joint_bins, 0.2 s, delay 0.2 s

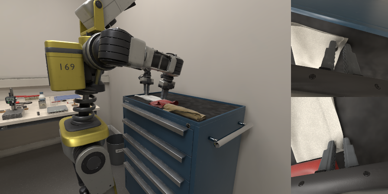R joints 81 -7 -82 44 -91 81 -41, 525 93 417, -6 24 -97, 100 2 -6, 16. L joints 95 41 -112 57 -64 83 -78, 531 316 418, -16 -18 -97, 99 -2 -16, 16. Torso joints 484. Base. Camera -117 -626 614, 55 81 -20, 83 -56 0

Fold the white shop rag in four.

129 130 125 135 122 121 134 37 128 130 129 130 126 121 128 37 128 128 128 128
